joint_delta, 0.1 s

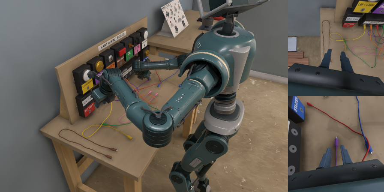R joints 43 8 -41 55 -6 -105 115, 539 -266 44, 0 -66 -75, -100 2 -2, 28. L joints 49 85 -46 121 78 -66 22, 448 358 273, 48 -12 -87, -25 -97 0, 28. Torso joints 456. Base. Camera -90 954 882, 38 -71 -59, -88 -47 -1

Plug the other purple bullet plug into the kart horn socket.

R500500500500501500499500 L493521499499514517481500 B500500500
